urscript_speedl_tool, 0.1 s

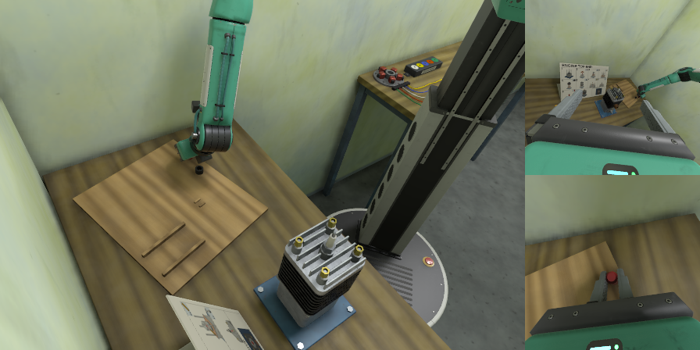R -132 723 754, -37 76 53, 82 0 58, 18. L 537 233 185, -94 34 9, -1 -29 96, 110. Camera 754, 8 72 68, 99 -11 0

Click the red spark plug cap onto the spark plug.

speedl(in_tool([0.033, 0.003, -0.072, 0.00, 0.00, 0.00]), a=5) # right
rq_move(232) # right
speedl(in_tool([0.000, 0.000, 0.000, 0.00, 0.00, 0.00]), a=5) # left
rq_move(0) # left
